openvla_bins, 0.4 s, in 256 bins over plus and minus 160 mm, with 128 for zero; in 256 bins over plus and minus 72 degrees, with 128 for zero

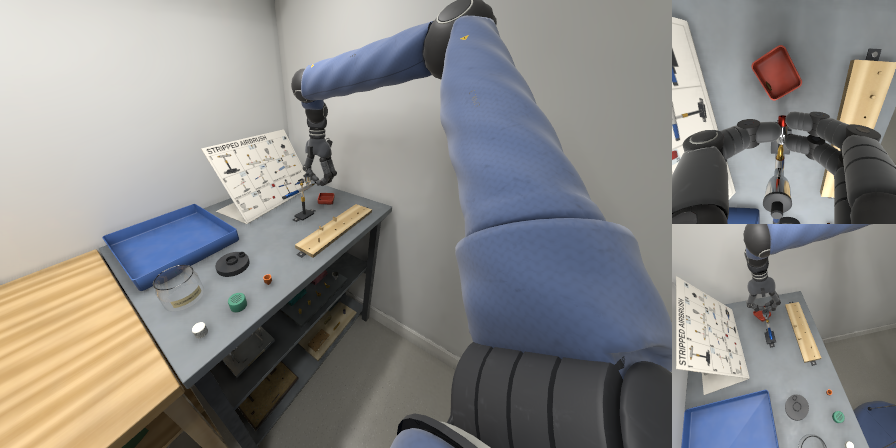R -69 -168 915, -1 84 54, 79 34 -51, 4, tips 0 -15 158, 15 11 160, -15 12 160. Base. Camera 465, 0 -84 -54

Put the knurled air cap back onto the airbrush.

123 130 124 128 128 128 0 128 128 128 128 128 128 128 128 127 128 128 128
